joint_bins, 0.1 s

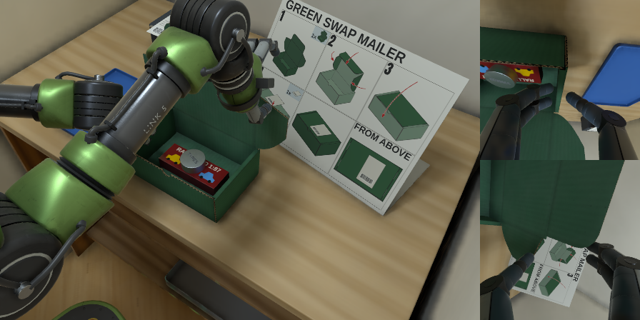R joints -10 1 110 -6 -92 -22, 596 -124 262, 78 29 -56, 42 42 80, 79, tips 0 -49 146, 12 48 147, -12 48 147. L joints -41 -4 88 -46 -102 -27, 440 89 92, 51 12 -85, -22 98 1, 19, tips 0 18 143, 12 -18 145, -12 -19 145. Torso joints 840. Base. Camera 164 -521 724, 45 48 -75, 73 -68 0

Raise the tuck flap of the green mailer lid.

121 128 127 126 128 135 162 128 128 128 128 128 128 128 128 128 129 130 122 128 131 130 30 128 121 125 128 133 125 128 133 126 128 128 128 128
